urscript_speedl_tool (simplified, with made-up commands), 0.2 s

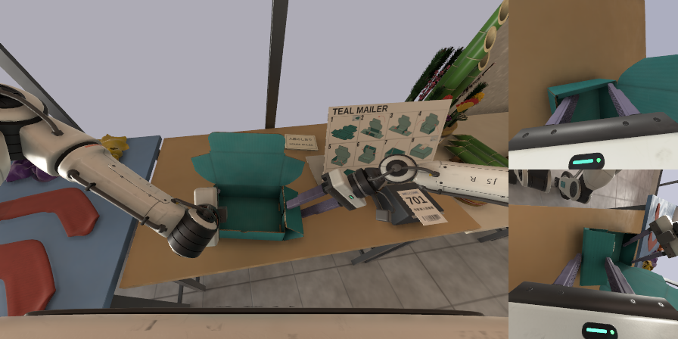R 132 468 239, -69 72 1, -72 -69 7, 58. L -121 485 263, -8 78 62, -4 -62 78, 73. Base. Head 0 50. Camera 542, 0 76 64, 100 0 0

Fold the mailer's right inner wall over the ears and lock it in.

right: speedl(in_tool([-0.010, 0.090, 0.035, 0.17, -0.20, -0.43]), a=5)
right: rq_move(142)
left: speedl(in_tool([0.000, 0.000, 0.000, 0.00, 0.00, 0.00]), a=5)
left: rq_move(116)
set_base([0.000, 0.000, 0.00])
set_head([0.00, 0.00])
